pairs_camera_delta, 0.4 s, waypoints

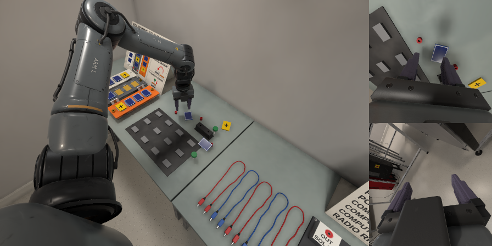R -465 712 92, -68 71 19, -13 -37 92, 94. L -8 -84 843, -1 63 78, 99 -12 11, 51. Base. Head 72 52. Camera 1463, 0 -62 -78

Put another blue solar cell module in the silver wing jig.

R: position x=+0 y=+0 z=+0 rotation rx=+0.0 ry=+0.0 rz=+0.0 | L: position x=+28 y=+5 z=+1 rotation rx=+0.1 ry=+1.9 rz=+2.2 | base forward=+0 left=+0 turn_left=+0.0
